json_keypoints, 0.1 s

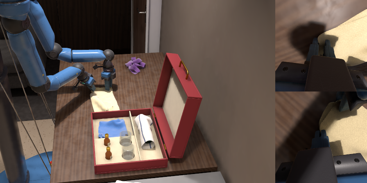R 391 190 22, 36 39 -85, 74 -68 0, 2. L 490 202 13, -2 -3 -100, -60 -80 4, 17. Base. Camera 359 -1693 1172, 14 84 -53, 99 -16 1
{"right": {"points": [347.8, 143.9, 123.7, 382.5, 197.9, 21.7, 399.0, 182.8, 21.8]}, "left": {"points": [493.0, 206.5, 133.1, 479.1, 187.7, 14.0, 501.3, 217.0, 12.5]}, "base": [0.0, 0.0, 0.000]}

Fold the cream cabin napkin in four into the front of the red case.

{"right": {"points": [348.5, 144.2, 123.4, 382.0, 199.1, 21.4, 400.4, 182.3, 21.4]}, "left": {"points": [491.3, 205.2, 128.8, 478.9, 188.5, 9.6, 498.0, 213.9, 8.3]}, "base": [0.0, 0.1, 0.000]}
